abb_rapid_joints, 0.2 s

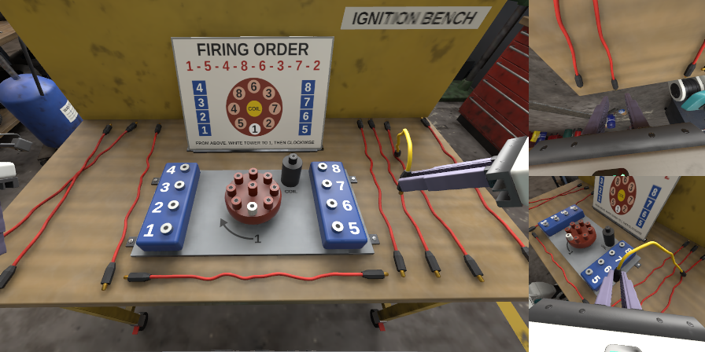R joints 131 100 -122 133 100 -61 -3, 395 -271 175, 44 48 -76, 63 -77 -12, 16. L joints 109 66 -131 74 105 -110 0, 304 533 83, -64 2 -77, -4 -100 0, 38. Torso joints 373. Base. Head 0 50. Camera 147 0 487, 64 0 -77, 0 -100 0
T_ROB_R: MoveAbsJ [131.1,99.6,-122.1,133.2,100.2,-60.9,-3.1], vmax, fine, tool0;
T_ROB_R: g_MoveTo 16.2;
T_ROB_L: MoveAbsJ [109.0,66.1,-131.1,73.8,104.8,-109.9,0.3], vmax, fine, tool0;
T_ROB_L: g_MoveTo 37.9;
Set_torso [372.7];
Set_base [0.0,0.0,0.0];
Set_head [0.0,50.1];

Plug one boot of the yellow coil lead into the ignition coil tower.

T_ROB_R: MoveAbsJ [127.6,87.3,-124.6,132.8,97.3,-47.7,4.4], vmax, fine, tool0;
T_ROB_R: g_MoveTo 0.2;
T_ROB_L: MoveAbsJ [109.0,66.1,-131.1,73.7,104.8,-109.9,0.3], vmax, fine, tool0;
